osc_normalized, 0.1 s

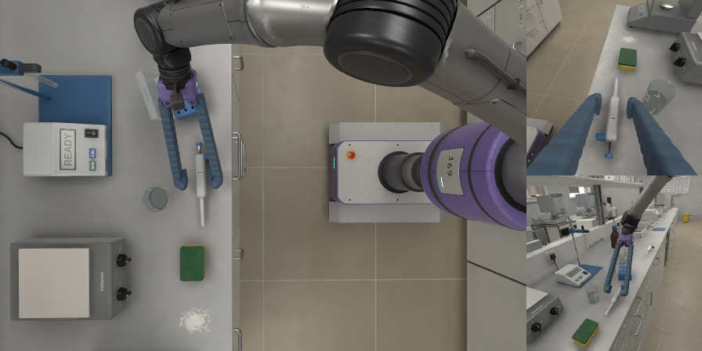R 821 17 58, -3 69 -72, 100 4 -1, 62. Camera 670 3 1028, -2 1 -100, -100 0 2

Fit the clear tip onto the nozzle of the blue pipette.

[-0.005, 0.003, -0.028, 0.000, 0.000, 0.000, 0.35]
